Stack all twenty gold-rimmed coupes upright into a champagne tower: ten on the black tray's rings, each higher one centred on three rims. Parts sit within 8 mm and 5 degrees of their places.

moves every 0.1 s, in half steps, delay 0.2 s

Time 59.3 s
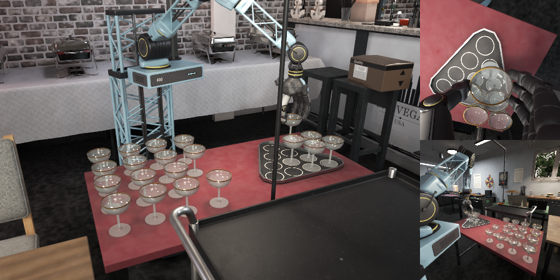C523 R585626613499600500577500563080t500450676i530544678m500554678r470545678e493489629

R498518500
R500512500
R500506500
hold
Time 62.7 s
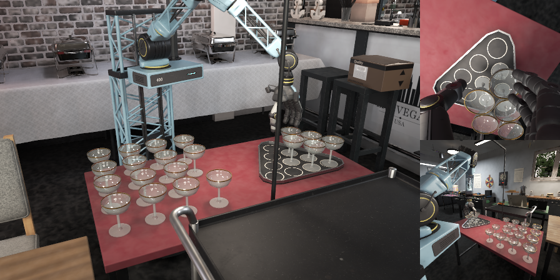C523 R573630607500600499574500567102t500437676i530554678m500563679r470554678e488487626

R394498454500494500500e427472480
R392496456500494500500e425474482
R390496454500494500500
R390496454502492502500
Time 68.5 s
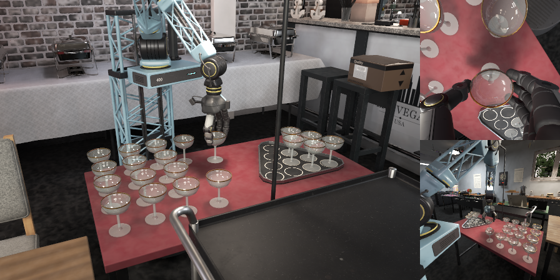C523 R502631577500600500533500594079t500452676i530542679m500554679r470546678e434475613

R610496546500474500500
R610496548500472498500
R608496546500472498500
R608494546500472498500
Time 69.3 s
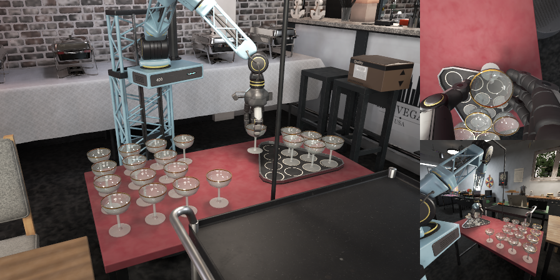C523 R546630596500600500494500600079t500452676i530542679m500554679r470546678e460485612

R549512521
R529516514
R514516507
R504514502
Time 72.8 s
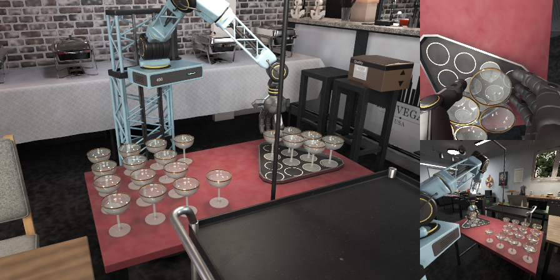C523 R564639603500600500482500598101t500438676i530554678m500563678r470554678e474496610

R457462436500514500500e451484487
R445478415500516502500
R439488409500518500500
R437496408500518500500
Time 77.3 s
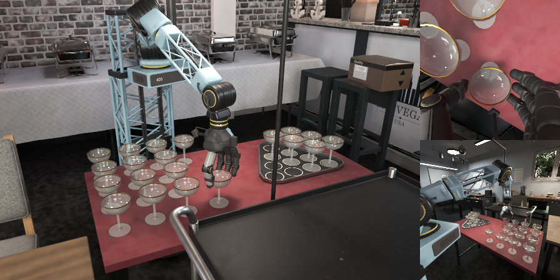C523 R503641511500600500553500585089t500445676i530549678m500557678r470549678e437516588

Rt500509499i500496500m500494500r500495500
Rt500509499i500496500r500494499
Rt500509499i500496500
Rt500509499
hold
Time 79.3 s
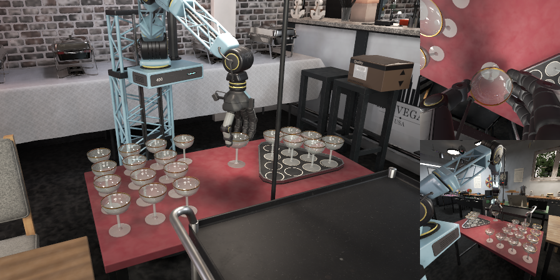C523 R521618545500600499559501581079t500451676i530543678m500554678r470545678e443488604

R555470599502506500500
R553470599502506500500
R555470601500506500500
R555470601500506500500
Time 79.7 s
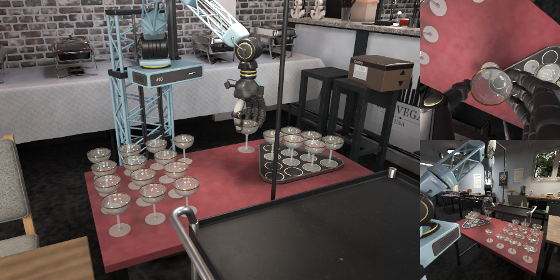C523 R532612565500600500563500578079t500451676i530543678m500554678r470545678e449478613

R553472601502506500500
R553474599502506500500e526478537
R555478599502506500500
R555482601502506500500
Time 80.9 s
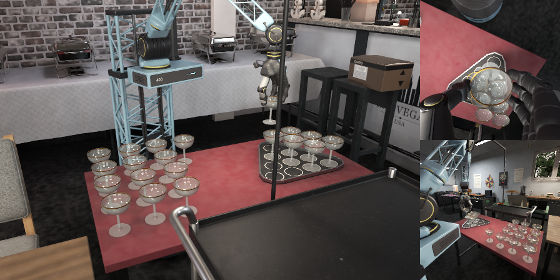C523 R564608624500600500573500569079t500451676i530543678m500554678r470545678e473467637

R500584500
R498566500e527534479
R498544500e519526485
R500532500500500500500
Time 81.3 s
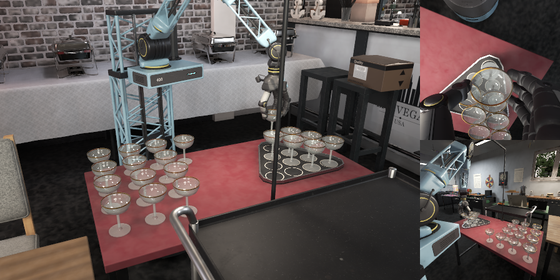C523 R566626628500600500575500566079t500451676i530544678m500554678r470545678e483476634

R500518498
R500510500
R498504500
hold
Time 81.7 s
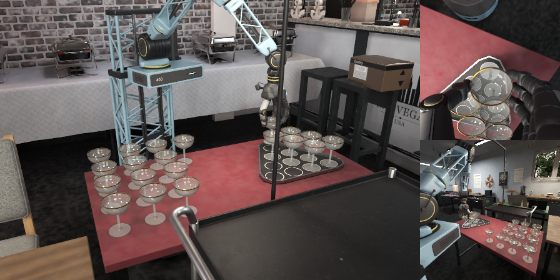C523 R566633628500600500575500566079t500451676i530544678m500554678r470545678e487480632

hold
hold
R500502498500500498500
R500508494502500498500
R499516490504500498500
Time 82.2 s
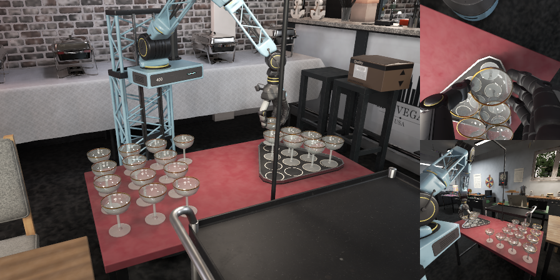C523 R566634628500600500575500566079t500451676i530544678m500554678r470545678e487480632

R499520490504500498500
R498522492
R500522496
R500518498
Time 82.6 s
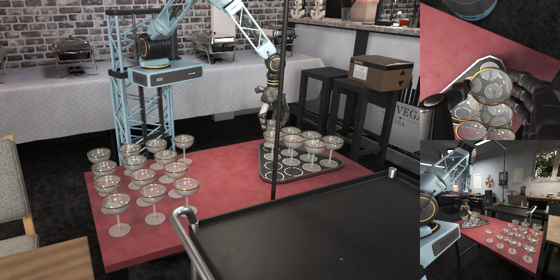C523 R566637626501600502575498566079t500451676i530544678m500554678r470545678e486483629

R500512500
hold
hold
Rt500492500i500506500m500506500r500506500
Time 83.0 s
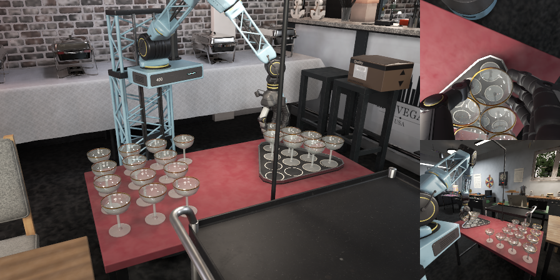C523 R566640626501600503575497566079t500451676i530544678m500554678r470545678e488485628

hold
Rt500492500m500506500r500506500
Rt500492500i500506500m500506500r500506500
Rt500492500i500505500m500504500r500505500
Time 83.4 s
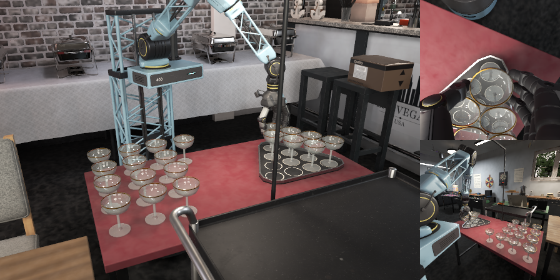C523 R566641626501600503575497566089t500446676i530548678m500558678r470549678e488485628

Ri500505500
hold
hold
hold
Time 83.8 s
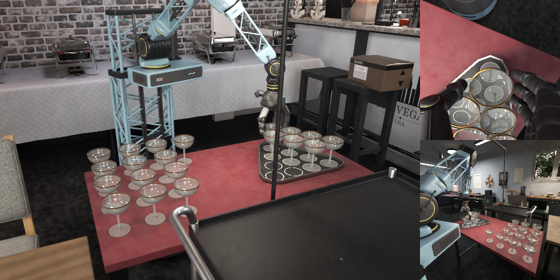C523 R566641626501600503575497566101t500438676i530554678m500562678r470554678e488485628

R500488500
R496474500
R486458495500504500500
R468454490500506500500
R441462481500514500500
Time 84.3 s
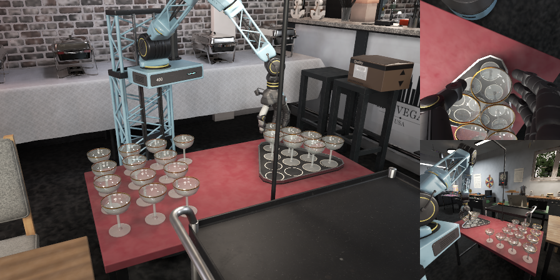C523 R565638626501600503575497566101t500437676i530554678m500562678r470554678e487484628

R415476473500520500500
R398486466500524502500
R390492464500524502500
R388494464500524502500
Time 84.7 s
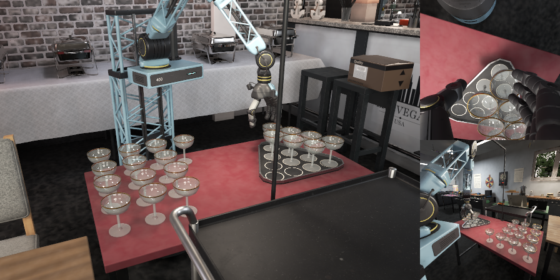C523 R552631622502600502582497557102t500437676i530554678m500562678r470554678e478475630

R386496464502524502500e432470496
R386496464502522502500e432474496
R388498464500522502500e436474501
R388496466500524502500
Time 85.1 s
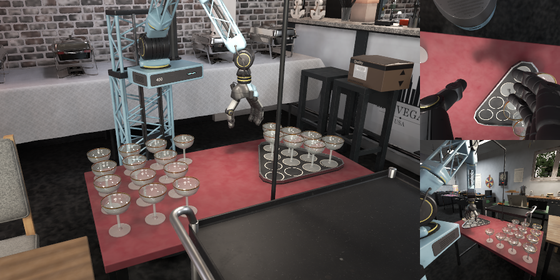C523 R530630614502600502591498542102t500437676i530554678m500562678r470554678e465467631

R388496466500524502500
R386496464500524502500
R388496466500524502500
R388496466500524502500
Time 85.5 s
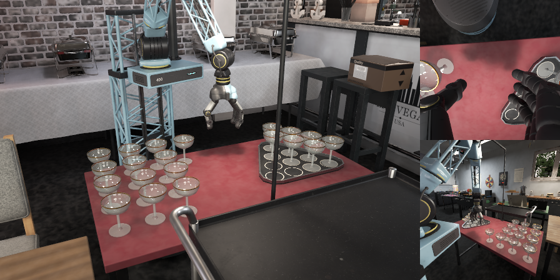C523 R507629607501600501596498527102t500437676i530554678m500562678r470554678e452462632

R388496464500524502500
R392496466500524502500
R402498469500524502500
R417502473500524502500
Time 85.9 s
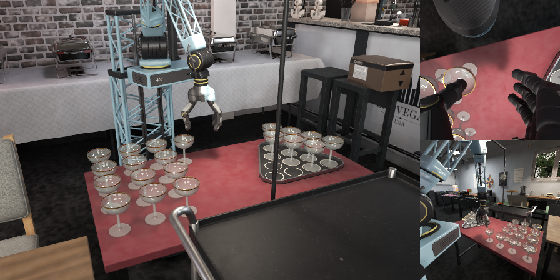C523 R484628600501600501599499510102t500437676i530554678m500562678r470554678e439458633

R435506478498524502500
R455508486498522502500
R470510490498522502500
R484510495500520502500
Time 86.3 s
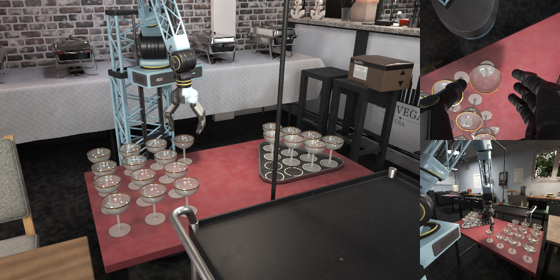C523 R468629595501600500600499493102t500437676i530554678m500562678r470554678e431457633

R494510498500516500500
R498506500
hold
R500500500500500502500
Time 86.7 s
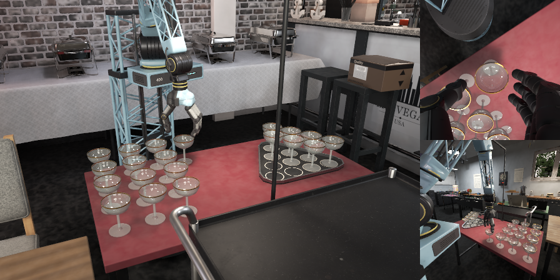C523 R465631594501600500598499480102t500437676i530554678m500562678r470554678e431458633

hold
hold
hold
R504512500
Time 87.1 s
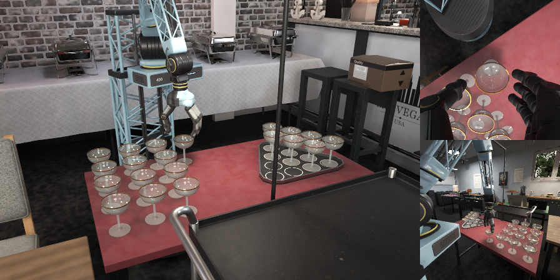C523 R465631594500600500598500480102t500437676i530554678m500562678r470554678e432458633

R508526500
R508540500
R506542500
R502534502
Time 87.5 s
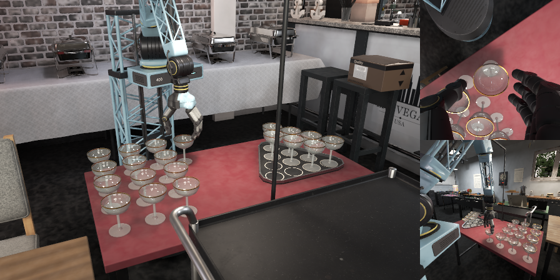C523 R466635594500600500598500480102t500437676i530554678m500562678r470554678e434459631

R502524500
R500512500
hold
hold
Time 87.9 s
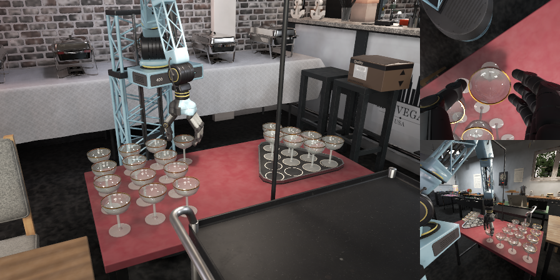C523 R467641594500600500598500480102t500437676i530554678m500562678r470554678e438464626

hold
Rt500509500i500494500m500494500r500494500
hold
Rt500509500i500494500m500494500r500494500
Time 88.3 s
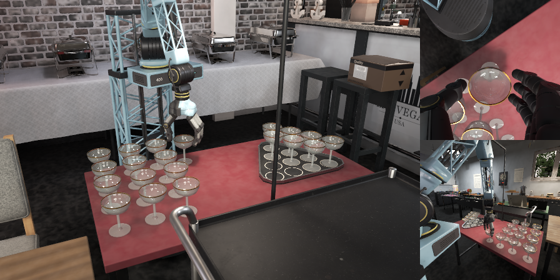C523 R467641594500600500598500480101t500437676i530554678m500562678r470554678e439464625

Rt500509500i500494500m500494500r500495500
Rt500509500i500495500m500494500r500495500
Rt500509500i500495500m500494500r500495500
Rt500509499i500495500m500494500r500495500
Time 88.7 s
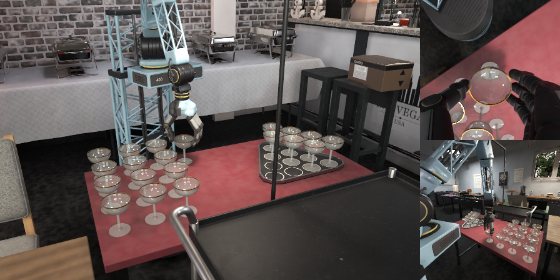C523 R467641594500600500598500480084t500448676i530547678m500555678r470547678e439464625

Rt500509499i500495500r500495500
Ri500494499
Rt500509499
Ri500495499
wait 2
R500488500
R502474500
R512458497500502498500
R530452494500506498500
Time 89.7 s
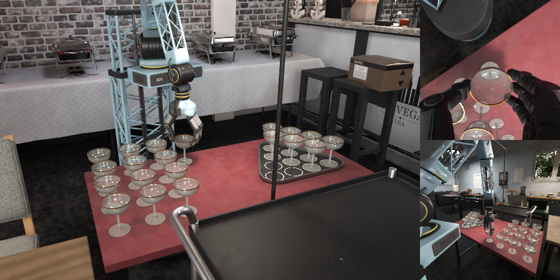C523 R467641594500600500598500480079t500451676i530544678m500554678r470544679e438464626

R559460483500512500500
R587476479500518500500
R606490474500520500500
R612494472500520500500e559522485
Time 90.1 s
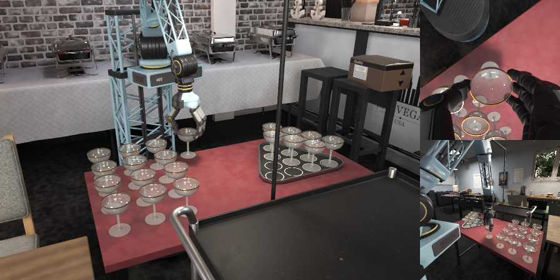C523 R472632592500600500597500476079t500451676i530544678m500554678r470544679e437460631

R614496472500520500500
R616498470500522500500
R614498472500522498500
R616496470500520498500
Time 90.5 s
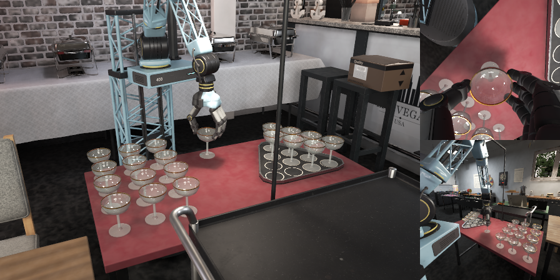C523 R495631587500600500593500462079t500451676i530544678m500554678r470544679e449463629

R614496470498520498500
R614498470498520500500
R614498472498520500500
R614498472498520498500
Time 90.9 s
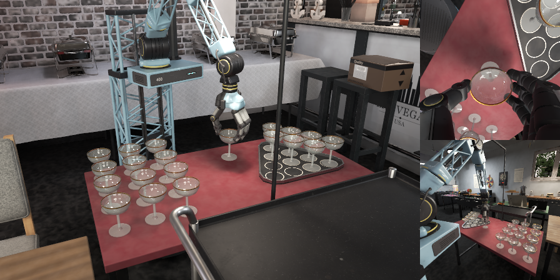C523 R518630581500600501586500449079t500451676i530544678m500554678r470544679e463470626

R614498470498520498500
R614496470500520498500
R616496470500520500500
R614498472498520500500
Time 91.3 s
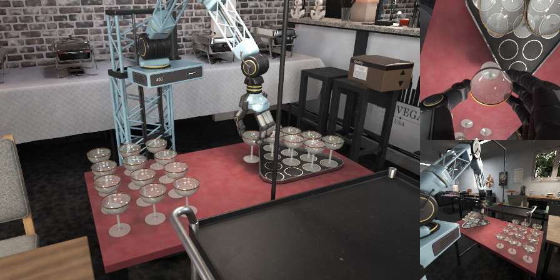C523 R541630575500600500577500437079t500451676i530544678m500554678r470544679e477479625

R608500474498520498500
R599502475498520498500
R583504476498514498500
R567510484498508498500
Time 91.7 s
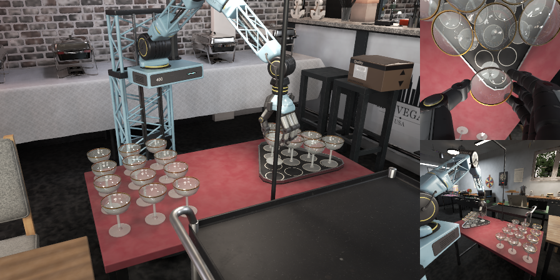C523 R564630569499600501568501426079t500451676i530544678m500554678r470544679e491491625

R541514488
R520518493
R506516496
R502512500
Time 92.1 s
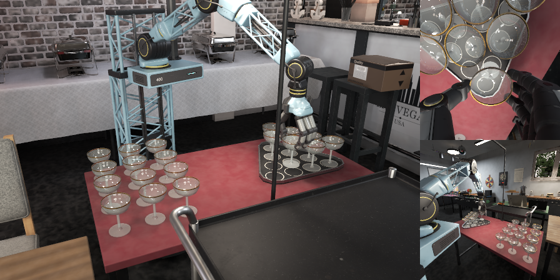C523 R578632566500600501562501422079t500451676i530544678m500554678r470544679e499501624

hold
hold
hold
R504508502
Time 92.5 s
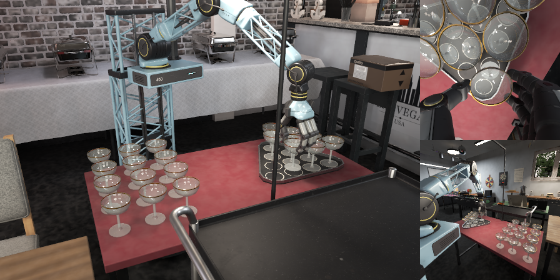C523 R579635565500600500562500422079t500451676i530544678m500554678r470544679e500503624

R506520502e504516494
R508528504e506522492
R506524502
R504518502
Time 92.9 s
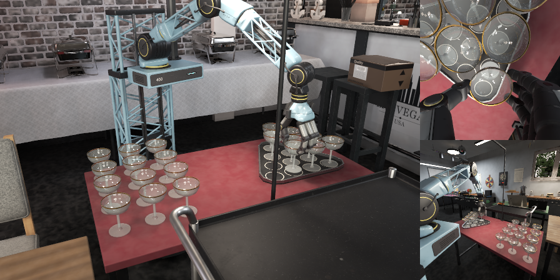C523 R580637566500600500562500422079t500451676i530544678m500554678r470544679e501505623

R502512502
R500506500
hold
hold
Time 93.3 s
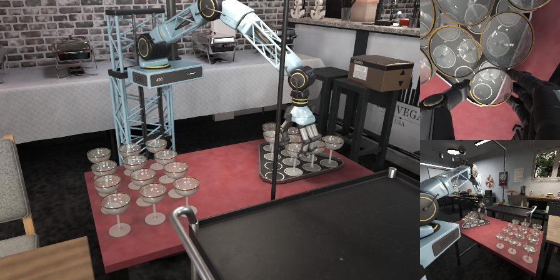C523 R581640566501600500562500422079t500451676i530543678m500553678r470544679e502508623

Rt500492500i500506501m500506500r500506501
hold
Rt500492500
R500502500t500492500i500505500m500506500r500504500
Rt500492499m500504500r500503499
R500500500t500494500i500503499
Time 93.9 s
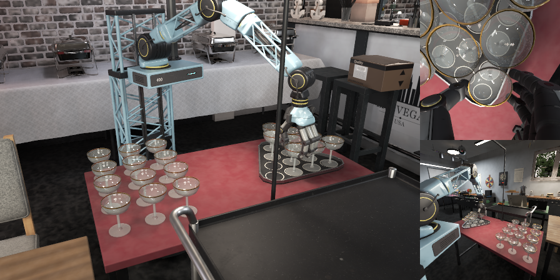C523 R581641566500600500562500422091t500444676i530548679m500558678r470549680e502508623

Rt500497500i500503499r500503499
Ri500503499r500503499
hold
hold
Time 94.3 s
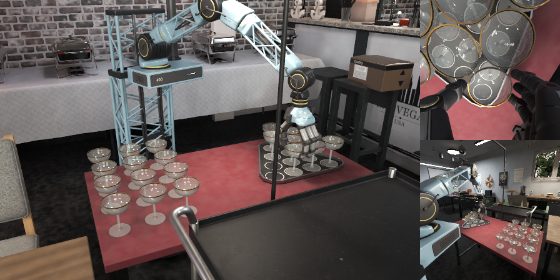C523 R581641566500600500562500422101t500437676i530552678m500562678r470552679e502508622

R500488500
R498474500500500502500
R486458495
R468452490
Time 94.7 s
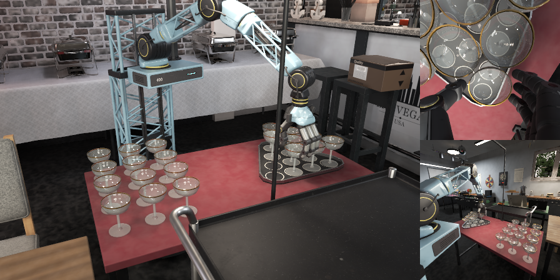C523 R581640566500600500562500422101t500437676i530554678m500562678r470554678e502508623

R439460479
R415474471
R398488464500502500500
R390492462
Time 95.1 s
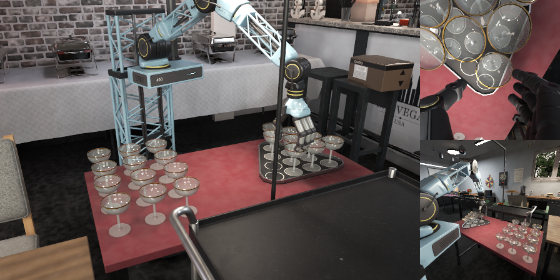C523 R573632563500600499562500422102t500437676i530554678m500562678r470554678e497500623

R388494464502504500500
R390496462
R388496460
R386496462500502502500
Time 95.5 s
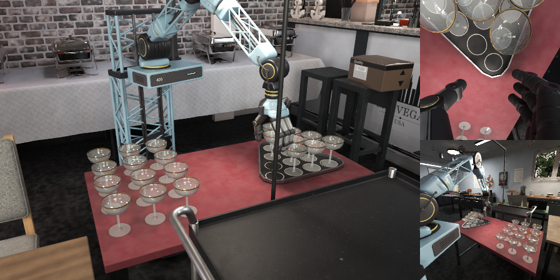C523 R551630556500600500561500421102t500437676i530554678m500562678r470554678e485492620

R386496464e433476480
R388496462500504500500e433480480
R388496460e435482480
R388496462e439484485
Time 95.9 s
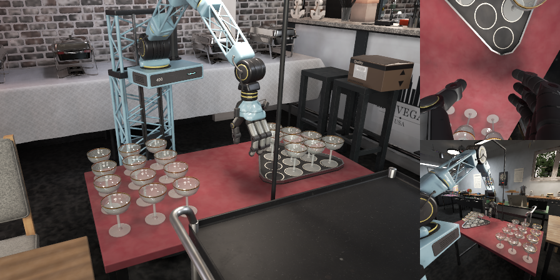C523 R528629548500600499560500420102t500437676i530554678m500562678r470554678e472486616

R388496464500502502500e439488485
R388498462
R388496462500502500500
R388494462500502500500
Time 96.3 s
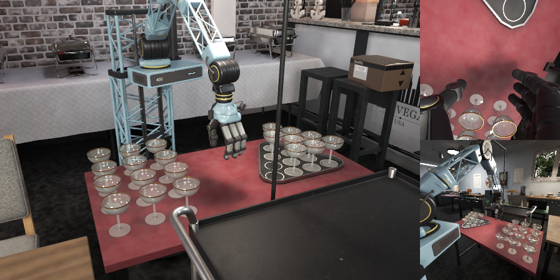C523 R505629540500600500558500419102t500437676i530554678m500562678r470554678e459483613

R388494462
R390496462500502500500
R394498464500504500500
R400498467
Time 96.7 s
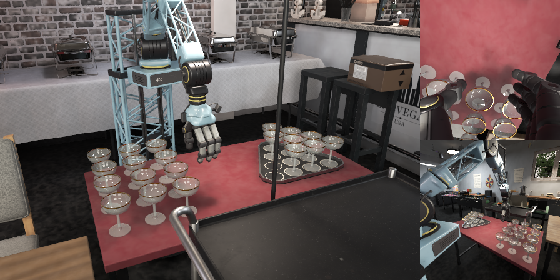C523 R483628532500600500558499418102t500437676i530554678m500562678r470554678e446481610

R417502471500502502500
R433506478500502502500
R455510486
R470510490500502500500
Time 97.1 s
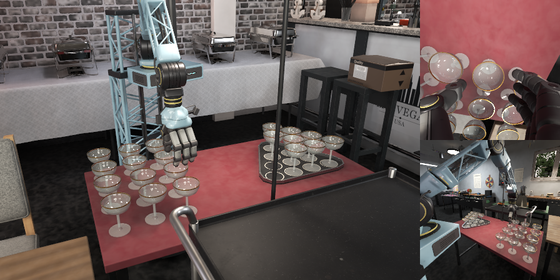C523 R464628526500600500556500417102t500437676i530554678m500562678r470554678e435481608

R484512493500502500500
R492510498
R498506500500502500500
hold
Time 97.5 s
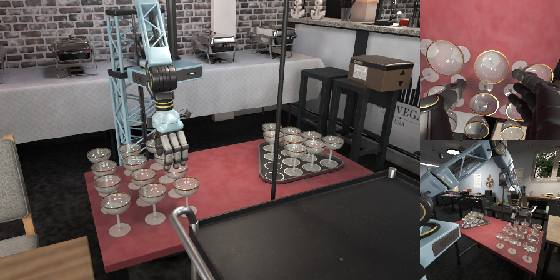C523 R458630524500600500555500416102t500437676i530554678m500562678r470554678e432483606

hold
Rt500508500i500505500m500494500
hold
Ri500505500m500494500
Ri500503500m500496500
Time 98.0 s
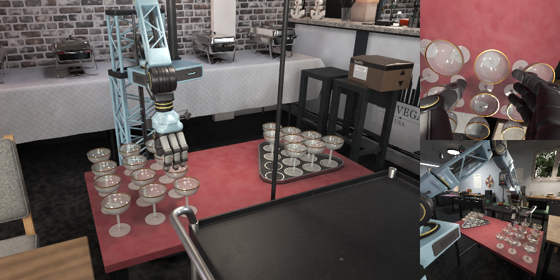C523 R458631524500600500554500416100t500438676i530555678m500561678r470554678e432484606

Rt500502500m500498500
hold
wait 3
R504514498
R506528496
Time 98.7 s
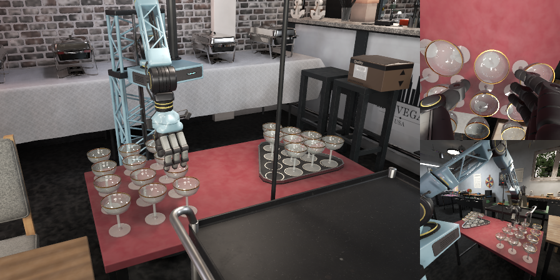C523 R458631524500600500554500416087t500445676i530560678m500555678r470554678e432484606

R506542496
R502544498
R500538500
R500526500
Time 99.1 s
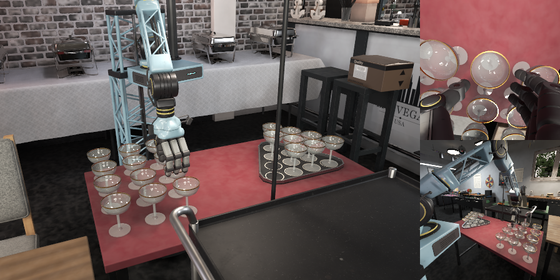C523 R459637523500600500554500416086t500445676i530560678m500555678r470554678e433487604

hold
R500504500
hold
hold
